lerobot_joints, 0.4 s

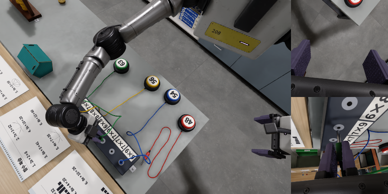R joints 61 36 -47 54 88 -91 -83, 649 -327 113, -3 51 -86, -100 -5 0, 13. L joints 72 45 -54 116 -83 100 -14, 454 170 291, -5 -31 -95, -99 -11 8, 94. Torso joints 490. Base. Camera 728 -180 775, -43 -6 -90, -40 91 13
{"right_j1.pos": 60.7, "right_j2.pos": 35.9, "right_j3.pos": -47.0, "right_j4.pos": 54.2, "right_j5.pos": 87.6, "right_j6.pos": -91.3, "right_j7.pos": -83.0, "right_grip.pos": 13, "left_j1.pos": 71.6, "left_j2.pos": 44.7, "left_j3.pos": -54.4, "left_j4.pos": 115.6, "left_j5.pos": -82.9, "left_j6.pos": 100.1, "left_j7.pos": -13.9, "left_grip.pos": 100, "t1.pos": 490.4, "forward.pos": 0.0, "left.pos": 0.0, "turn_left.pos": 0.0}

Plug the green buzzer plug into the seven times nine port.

{"right_j1.pos": 59.7, "right_j2.pos": 36.1, "right_j3.pos": -46.8, "right_j4.pos": 54.9, "right_j5.pos": 87.6, "right_j6.pos": -90.6, "right_j7.pos": -83.6, "right_grip.pos": 0, "left_j1.pos": 71.6, "left_j2.pos": 44.7, "left_j3.pos": -54.4, "left_j4.pos": 115.6, "left_j5.pos": -82.9, "left_j6.pos": 100.1, "left_j7.pos": -13.9, "left_grip.pos": 100, "t1.pos": 490.4, "forward.pos": 0.0, "left.pos": 0.0, "turn_left.pos": 0.0}
